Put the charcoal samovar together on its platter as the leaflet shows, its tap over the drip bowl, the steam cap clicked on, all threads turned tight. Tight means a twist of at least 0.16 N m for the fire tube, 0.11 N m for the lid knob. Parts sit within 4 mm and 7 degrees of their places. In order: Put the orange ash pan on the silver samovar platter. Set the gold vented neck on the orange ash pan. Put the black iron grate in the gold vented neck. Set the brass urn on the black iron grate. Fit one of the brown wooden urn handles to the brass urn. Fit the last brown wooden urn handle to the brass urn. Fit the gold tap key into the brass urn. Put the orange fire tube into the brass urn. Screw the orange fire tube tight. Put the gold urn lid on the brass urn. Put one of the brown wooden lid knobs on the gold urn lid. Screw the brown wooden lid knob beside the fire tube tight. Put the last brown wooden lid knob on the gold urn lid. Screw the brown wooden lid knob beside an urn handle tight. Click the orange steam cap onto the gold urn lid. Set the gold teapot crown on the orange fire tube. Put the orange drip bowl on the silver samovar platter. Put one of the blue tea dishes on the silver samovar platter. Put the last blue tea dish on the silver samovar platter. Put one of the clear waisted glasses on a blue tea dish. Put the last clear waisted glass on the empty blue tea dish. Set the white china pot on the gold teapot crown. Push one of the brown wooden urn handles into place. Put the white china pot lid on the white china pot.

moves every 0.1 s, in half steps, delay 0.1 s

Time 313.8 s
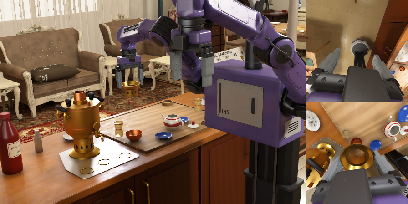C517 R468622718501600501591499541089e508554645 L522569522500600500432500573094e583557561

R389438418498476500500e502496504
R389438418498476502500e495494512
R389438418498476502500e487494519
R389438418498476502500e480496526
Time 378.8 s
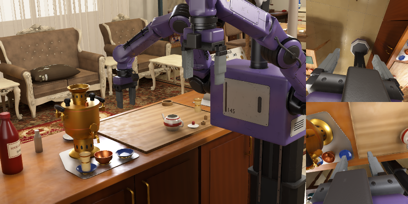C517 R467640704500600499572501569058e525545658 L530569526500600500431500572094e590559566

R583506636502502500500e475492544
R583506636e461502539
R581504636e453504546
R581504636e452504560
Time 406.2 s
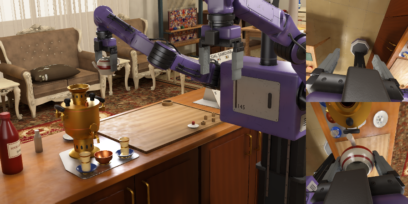C517 R444601706500600500430500571085e505578656 L540569534500600500430500572094e602558576

B565500500
B558500501
B550500501
B539500501
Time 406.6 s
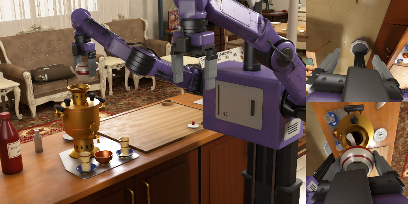C517 R425601687500600500430500571085e486578638 L521570515500600500430500572094e583558558

B528500500
B515500500
hold
hold
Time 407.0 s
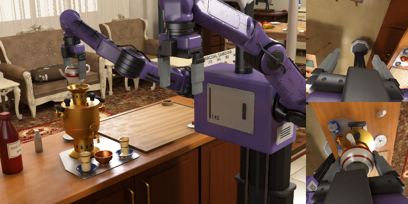C517 R418601680500600500430500571085e477578629 L514570508500600500430500571094e575558549

hold
hold
hold
hold
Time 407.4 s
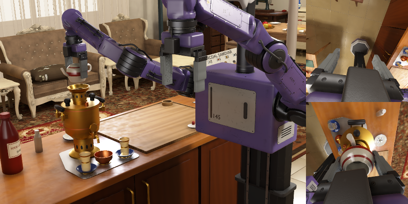C517 R419601681500600500430500571085e477578629 L516569509500600500430500571094e575558549

hold
hold
hold
R504500504500504500500
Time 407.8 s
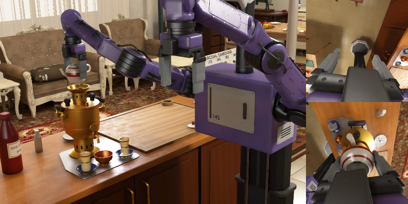C517 R419601681500600500430500571085e477578629 L515569509500600500430500571094e575558549

R502504504500510500500
R504508506500514500500
R505510508500518500500
R507510510500518500500
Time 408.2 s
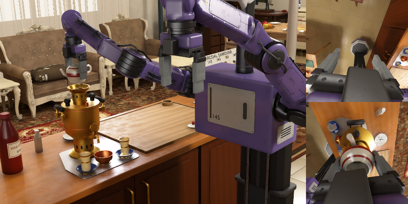C517 R419602681500600500433500574085e477578629 L515569509500600500430500571094e575558549

R507510510500518500500
R505512508
R502514504500508500500
hold
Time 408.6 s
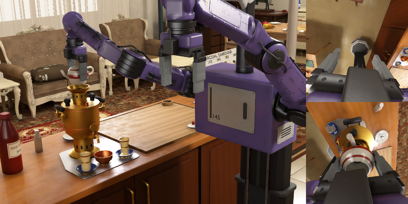C517 R420604683500600500440500580085e477579629 L515569509500600500430500571094e575558549

R502506500
hold
hold
hold
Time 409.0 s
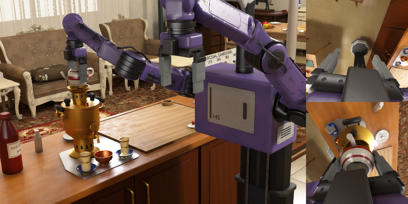C517 R420605683500600500441500581085e477579629 L515569509500600500430500571094e575558549

hold
R500500500
R498504498
R498508498
R498512498500502500500
R500512498
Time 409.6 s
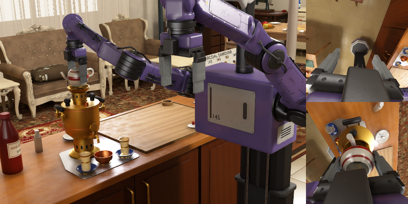C517 R420606683500600500441500581085e477580628 L515569509500600500430500571094e575558549

R500512498
R502512500
R502512500e496516496
R502512500
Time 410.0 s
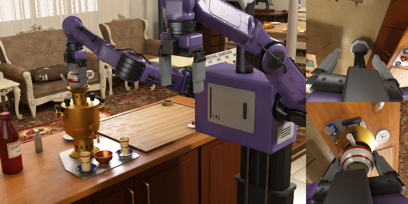C517 R420608682500600500442500581085e477581628 L515569509500600500430500571094e575558549

R500512500
R500512500
R500510500
R502508500
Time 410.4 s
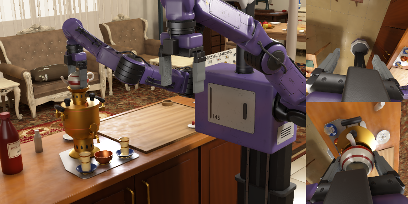C517 R420610682500600500442500581085e476583627 L515569509500600500430500571094e574558549

R502508500
R502506500
hold
R500498500500500500500
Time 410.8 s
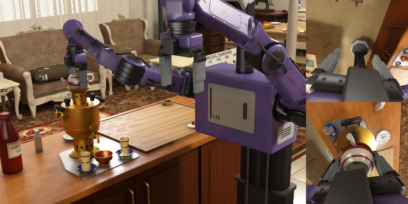C517 R420611682500600500441500581085e476584627 L515569509500600500430500571094e574558549

hold
hold
hold
hold
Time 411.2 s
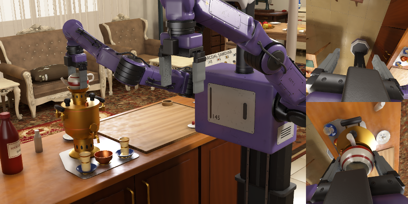C517 R420611682500600500441500581085e476584627 L515569509500600500430500571094e574558549

hold
R502500500500500500510
hold
hold
hold
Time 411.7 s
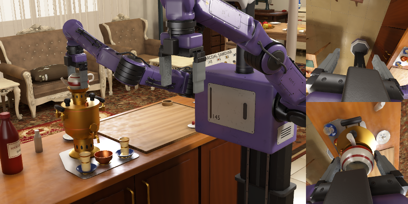C517 R420611682500600500441500581094e476584627 L515569509500600500430500571094e574558549

R500492500
R500472500
R500448500
R500424500
R502412502
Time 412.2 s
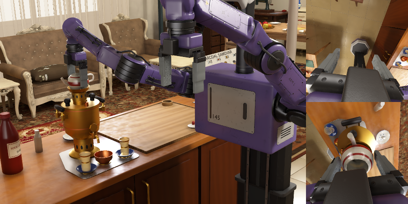C517 R420608682500600500441500581094e477582628 L515569509500600500430500571094e574558549

R504410504498500502500
R513428509494500506496
R525466518491500513500
R540506529486500521496
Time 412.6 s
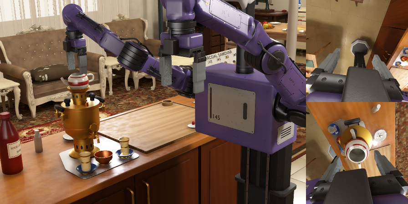C517 R420595683499600499441500581090e479571632 L515569509500600500430500571094e574558549

R557538540478500530500
R568556549473500536500
R578562554471498540500e499514488
R581568556471498540500e490512501
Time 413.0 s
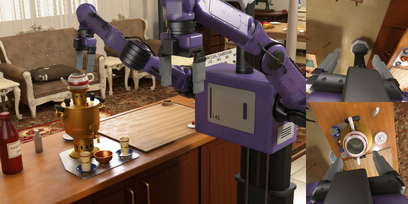C517 R427598688486598489441500581086e481571630 L515570509500600500430500571094e574558549

R576576554473500538500
R566584547476500532500
R547582535484500523500
R530572520491500515500
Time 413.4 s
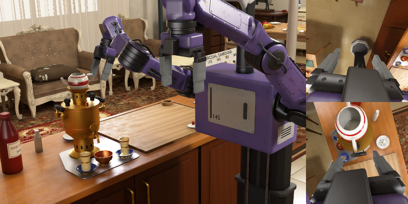C517 R439609696466590474441500581086e480573631 L515569509500600500430500572094e574558549

R515556509
R506538504498500502500
hold
hold
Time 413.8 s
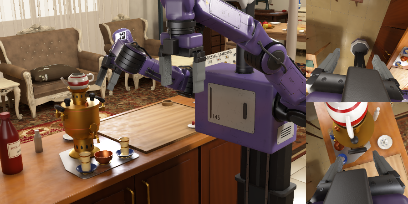C517 R443619699460587470441500580086e477575632 L515569509500600500430500571094e575558549

R500502500
hold
hold
hold
hold
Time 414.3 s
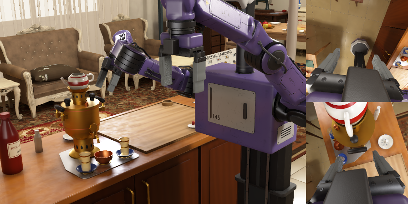C517 R443620699460587470440500580086e477575632 L515569509500600500430500571094e575558549

R494514494
R487528491
R481544485
R477552484
R475554482
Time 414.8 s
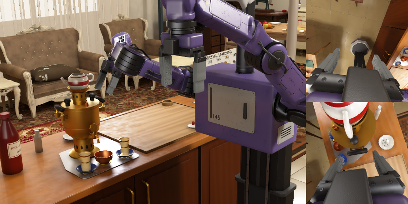C517 R441623698460587470440500580086e476577631 L515569509500600500430500571094e575558549

R477550484e493534485
R481538487
R487528491
R492516495
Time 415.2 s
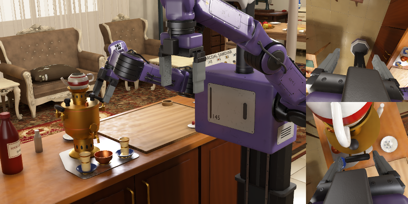C517 R438631695460587470440500580086e475582629 L515569509500600500430500571094e574558549

hold
R500502498
R500500498500500500497
hold
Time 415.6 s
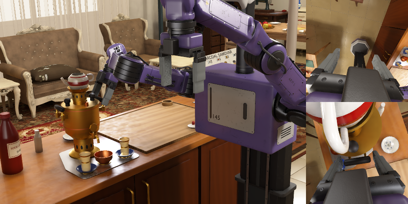C517 R437633695460587470440500580086e475583629 L515569509500600500430500571094e574559549

R500500500500500500497
hold
R502500500500500500497
hold
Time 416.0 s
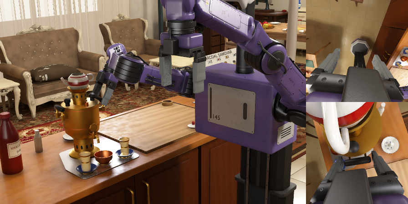C517 R436633694460587470440500580080e475583629 L515569509500600500430500571094e574559549

R502500500500500500497
hold
R500500500500500500497
hold
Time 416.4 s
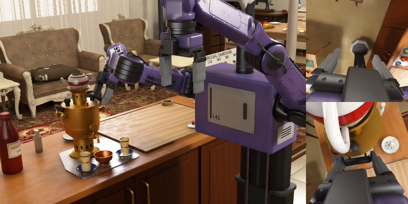C517 R437633694460587470441500580074e475583629 L515569509500600500430500571094e574559549

R500500500500500500497
hold
R500500500500500500497
hold
R500500500500500500497
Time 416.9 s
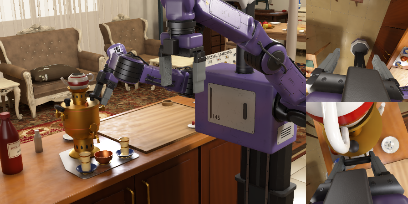C517 R437633694460587470441500580067e475583629 L515569509500600500430500571094e574559549

R500500500500500500497
R500500500500500500497
R500500500500500500497
R500500500500500500497
R500500500500500500497
R500500500500500500497
R500500500500500500497
R500500502500498500497
R498500502500498500497
R498500502500496500497
R498500502500496500497
R498500502500496500500
R498500502500496500500
